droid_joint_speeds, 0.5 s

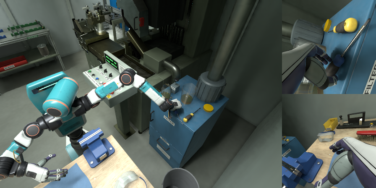R joints 57 67 -5 133 106 -73 72, 408 -147 153, -18 78 -60, 98 16 -8, 93, tips 15 -10 122, 21 103 119, 4 105 123, -13 105 119, -28 102 98. L joints -21 140 -18 81 90 -54 74, 481 694 6, -37 31 -88, -42 -90 -14, 43, tips 15 -19 122, 21 -76 123, 4 -77 123, -12 -77 120, -28 -79 107. Torso joints 211. Camera 910 -31 944, -54 47 -70, 65 76 0

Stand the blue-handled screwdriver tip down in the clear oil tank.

[0.00, 0.00, 0.00, 0.00, 0.00, 0.00, 0.00, 0.00, 0.000, 0.000, 0.000, 0.000, 0.000, 0.000, 0.000, 0.000, 0.000, 0.000, 0.000, 0.000, 0.000, 0.000, 0.000, 0.24, -0.15, -0.03, 0.15, -0.23, 0.08, 0.20, 0.54, 0.000, 0.000, 0.000, 0.000, 0.000, 0.000, 0.000, 0.000, 0.000, 0.000, 0.000, 0.000, 0.000, 0.000, 0.000, 0.000]
